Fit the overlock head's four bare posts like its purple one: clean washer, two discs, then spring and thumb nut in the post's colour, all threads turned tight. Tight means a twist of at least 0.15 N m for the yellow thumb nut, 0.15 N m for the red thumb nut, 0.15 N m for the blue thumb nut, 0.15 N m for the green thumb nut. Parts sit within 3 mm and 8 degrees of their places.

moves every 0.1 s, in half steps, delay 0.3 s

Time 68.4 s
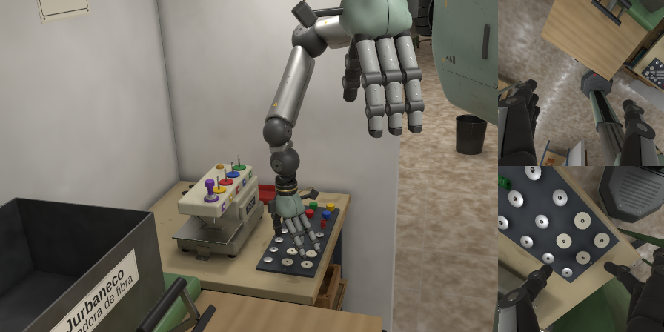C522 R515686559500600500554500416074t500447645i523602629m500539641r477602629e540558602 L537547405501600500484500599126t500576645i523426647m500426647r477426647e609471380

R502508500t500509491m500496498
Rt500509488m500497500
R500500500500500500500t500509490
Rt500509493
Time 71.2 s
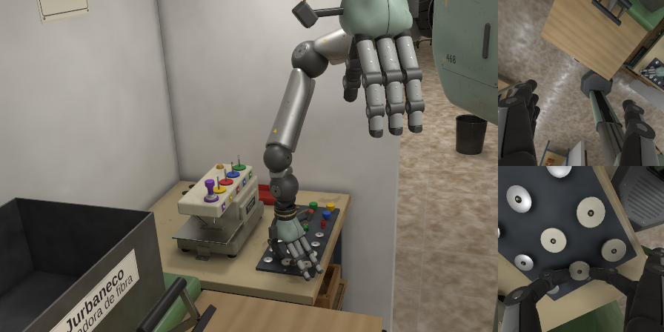C522 R514700558499600500564501423023t500476629i523600632m500518630r477600632e539568596 L537547405501600500484500599126t500576645i523426647m500426647r477426647e609471380

R502500502t500505498i500494505m500493498r500494505
Rt500506498i500493505m500492497r500493505
hold
hold
R502498502i500496503r500496503
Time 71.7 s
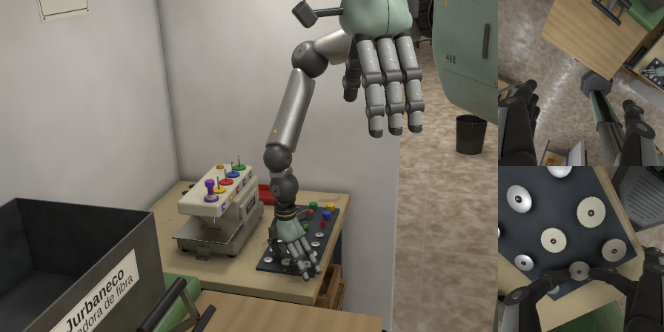C522 R514700558499600500564500423023t500477629i523593637m500518630r477593637e539568596 L537547405501600500484500599126t500576645i523426647m500426647r477426647e609471380

R502492502t500505498i500495503m500493497r500495503
R500486500t500504498i500496502m500494498r500496502
R500478500i500500499r500500499
R502468500i500499500r500499500
R500454502i500498501m500495498r500498501
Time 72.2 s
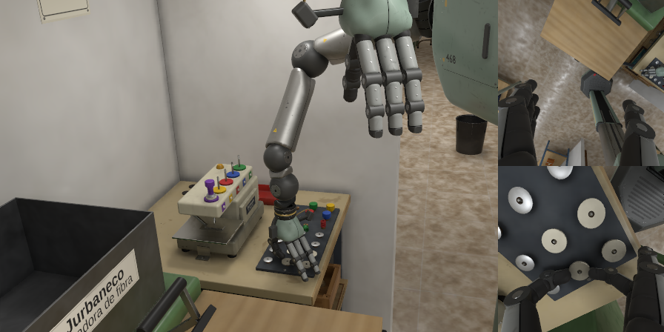C522 R515699559499600500564501423023t500477629i523587641m500518631r477587641e540567596 L537547405501600500484500599126t500576645i523426647m500426647r477426647e609471380

R493434507500494500500t500503499i500496502r500496502e498456523
R484414511500488500500i500498501r500498501e499442527
R477410519500484500500e503444528
R472412526500484498500i500502499r500502499e505444526
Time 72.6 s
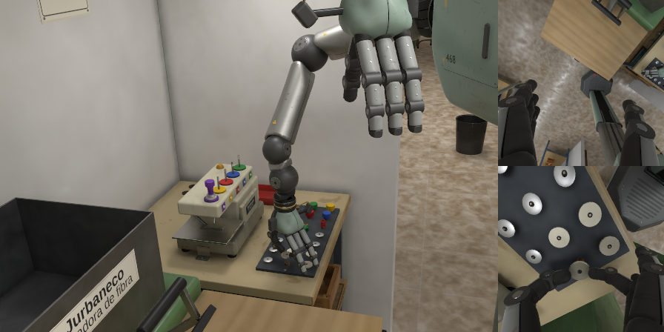C522 R514691559499600500564501423023t500477629i523585642m500518631r477585642e540560601 L537547405501600500484500599126t500576645i523426647m500426647r477426647e609471380

R469412528500484498500
R468414527500486500500i500502499r500502499
R468414527502486500500
R467412527502484500500
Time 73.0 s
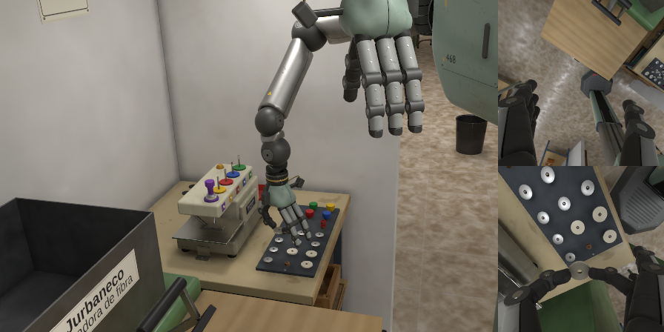C522 R509671563500600500573500431023t500477629i523584642m500518631r477584642e542548608 L537547406501600500484500599126t500576645i523426647m500426647r477426647e609471380

R461414530500484500500
R459420532500486500500
R451430540502486500500e498462498
R442444546502486500500i500501499r500501499
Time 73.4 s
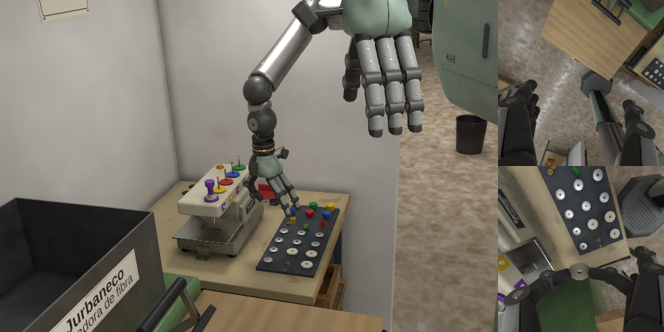C522 R501653569499600500580500440023t500477629i523585642m500518631r477585642e545538613 L537547406501600500484500599126t500576645i523426647m500426647r477426647e609471380

R433462552500484500500
R429478555500484500500
R426490559500486500500
R431500556502486500500
